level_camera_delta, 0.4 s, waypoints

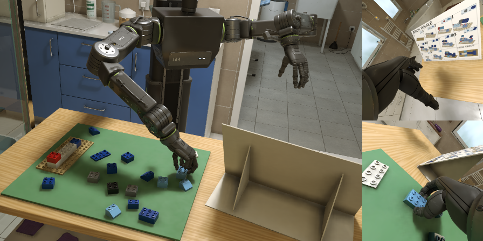R 75 712 996, 0 100 0, 98 0 -21, 26, tips 13 19 104, 20 58 105, 5 58 105, -8 34 53, -18 33 48. L 412 439 1183, 0 100 0, -36 0 93, 81, tips 13 10 103, 18 -89 104, 3 -90 105, -11 -90 102, -24 -88 86. Base. Camera 742, 4 47 88, 100 -9 0

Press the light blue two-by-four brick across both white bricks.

R459469504499500500485t503530489i498485496m500485495r500500498l500501497 L500500500500500500500 B500500500
